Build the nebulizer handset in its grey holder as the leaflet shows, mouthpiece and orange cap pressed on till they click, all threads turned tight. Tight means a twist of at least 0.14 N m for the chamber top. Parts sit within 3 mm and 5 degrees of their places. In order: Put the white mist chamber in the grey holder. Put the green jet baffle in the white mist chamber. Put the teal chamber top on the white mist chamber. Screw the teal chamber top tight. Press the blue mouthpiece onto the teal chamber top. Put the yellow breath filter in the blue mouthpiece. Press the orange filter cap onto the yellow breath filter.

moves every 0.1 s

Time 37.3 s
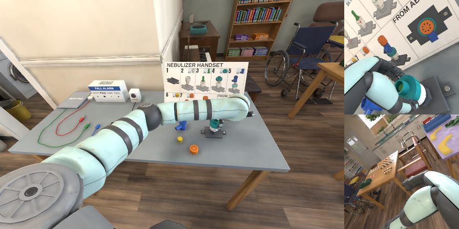C543 R621531253522523595592528472080t513490603i518589604m503590605e605537150 L539615358499600500521500402042t513489605i519434605m503434605e469573328 E530536

L498499500499541499500t502474494e465500510
L498499499500545500500
L499499499500546500500
L499499499500546499500
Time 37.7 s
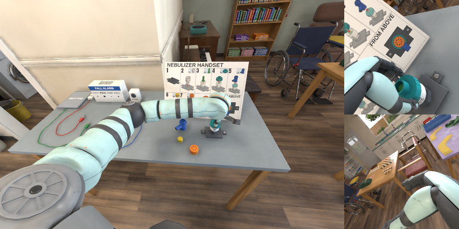C543 R621531253522523595592528472080t513490603i518589604m503590605e606537150 L539615357499600500457500410042t513489605i519434605m503434605e454573331 E530536

L498499499500545499500
L498499499499545500500
L499499499499546500500
L499499500499546499500
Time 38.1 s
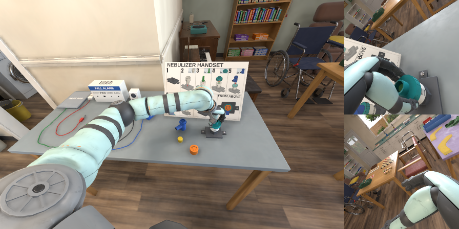C543 R621531253522523595592528472080t513490603i518589604m503590605e606537150 L539615357499600500413499451042t513488605i519433605m503434605e446572332 E530536

L498499500499545499500
L498498499500545500500
L499498499500544500500
L499499500500536500500
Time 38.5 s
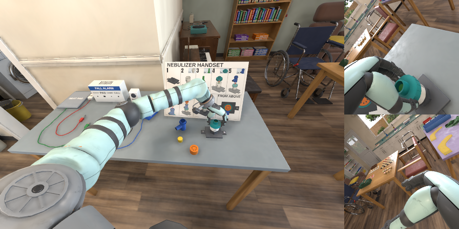C543 R621531252522523595592528472080t513490603i518589604m503590605e605537150 L539615357500600500403500525042t513489605i519433605m503434605e453573331 E530536

L498499499500526499500
L498498499500514500500
Lt500478496i498514498m500509498
L499498499t500482497i498512498m500508498
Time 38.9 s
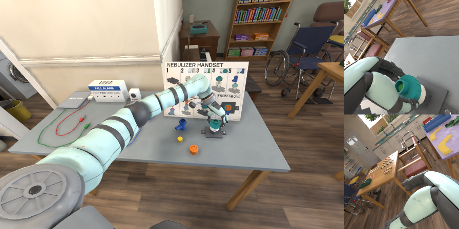C543 R621531252522523595592528472080t513490603i518589604m503590605e605537150 L539615357500600500412500548042t513489605i519433605m503434605e459573331 E530536

hold
Lt500486498i499509499m501506499
Lt500495500i500503500m501502500
Lt501500500i500499500m500499500
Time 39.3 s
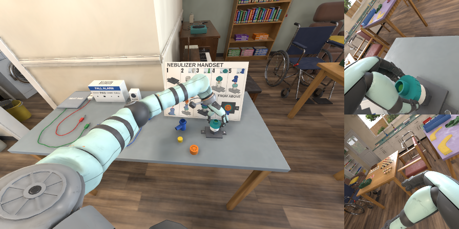C543 R621531252522523595592528472080t513490603i518589604m503590605e605537150 L539615357500600500412500548044t513490605i518433605m503434606e459572331 E530536

Lt500501500i500499500m500499500
Lt500501500i500498500m500498500
Lt500502500i500498500m500497500
L498499500500499500500t500505500i500494500m500494500
L499499499500491500500t500508500i500492500m500492500
